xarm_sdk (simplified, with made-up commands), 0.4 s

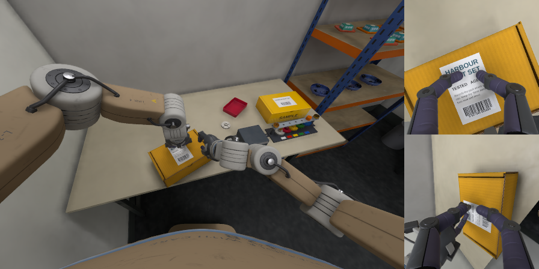R 429 2 170, 62 34 -71, -62 -34 -71, 14, tips 0 -15 146, 0 15 147. L 474 104 99, 37 9 -93, 24 -97 0, 21, tips 0 15 144, 0 -22 145. Base. Head 0 52. Camera 93 0 660, 62 0 -79, 0 -100 0
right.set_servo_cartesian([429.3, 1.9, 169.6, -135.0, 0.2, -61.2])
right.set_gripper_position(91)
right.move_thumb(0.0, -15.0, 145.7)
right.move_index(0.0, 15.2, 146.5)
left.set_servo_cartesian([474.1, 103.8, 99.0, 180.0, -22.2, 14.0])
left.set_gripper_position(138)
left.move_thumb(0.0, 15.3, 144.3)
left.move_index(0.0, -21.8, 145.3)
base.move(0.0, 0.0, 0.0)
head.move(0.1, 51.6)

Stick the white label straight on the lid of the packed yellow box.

right.set_servo_cartesian([429.1, 1.4, 169.4, -135.0, 0.2, -61.3])
right.set_gripper_position(89)
right.move_thumb(0.0, -15.1, 145.7)
right.move_index(0.0, 15.1, 146.6)
left.set_servo_cartesian([466.7, 104.1, 99.3, 179.9, -22.0, 14.1])
left.set_gripper_position(95)
left.move_thumb(0.0, 14.1, 143.7)
left.move_index(0.0, -17.3, 144.2)
base.move(0.0, 0.1, 0.0)
